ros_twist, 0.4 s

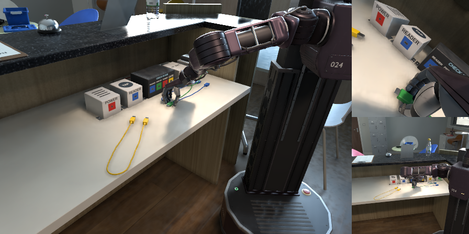R -45 -554 762, 9 -6 -99, -46 -89 1, 25, tips 13 21 104, 18 59 105, 3 57 104, -10 58 102, -23 59 92. Base. Camera 913 -532 1257, -86 0 -51, -2 100 4

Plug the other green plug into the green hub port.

twist: {linear: {x: -0.005, y: 0.008, z: 0.000}, angular: {x: 0.00, y: 0.00, z: 0.00}}
gripper: {position: 0.029}
thumb: {thumb_x: 0.000, thumb_y: 0.002, thumb_z: 0.000}
index: {index_x: 0.000, index_y: 0.000, index_z: 0.000}
middle: {middle_x: 0.000, middle_y: 0.003, middle_z: 0.001}
ring: {ring_x: 0.000, ring_y: 0.000, ring_z: 0.000}
little: {little_x: 0.002, little_y: 0.003, little_z: 0.000}
cmd_vel: {linear: {x: 0.000, y: 0.000}, angular: {z: 0.000}}
